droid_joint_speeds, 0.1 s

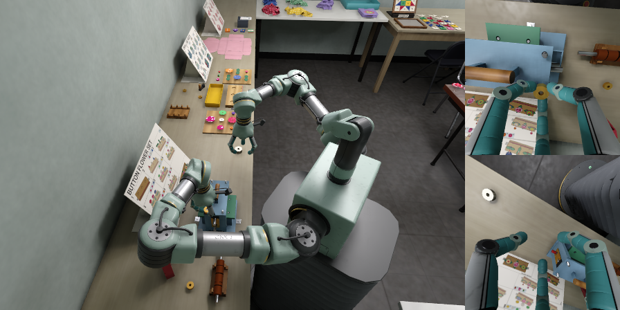R joints 107 32 -92 110 -112 113 101, 443 -125 235, 1 -2 -100, -50 87 -2, 57, tips 0 -37 147, 31 18 147, -32 19 147. L joints 110 46 -108 124 -105 89 -155, 404 180 166, 0 -9 -100, -91 41 -4, 20, tips 0 17 146, 17 -10 146, -16 -9 146. Torso joints 339. Base. Camera -21 620 1056, 41 -59 -70, -82 -57 0

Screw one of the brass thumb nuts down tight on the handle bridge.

[0.00, 0.00, 0.00, 0.00, 0.00, 0.00, 0.00, 0.59, 0.000, 0.000, 0.000, 0.000, 0.000, 0.000, 0.000, 0.000, 0.000, -0.04, 0.17, 0.08, 0.03, 0.05, -0.12, 0.01, 0.96, 0.000, 0.040, 0.020, 0.050, -0.030, 0.040, -0.050, -0.020, 0.020, 0.000, 0.000, 0.000, 0.00]
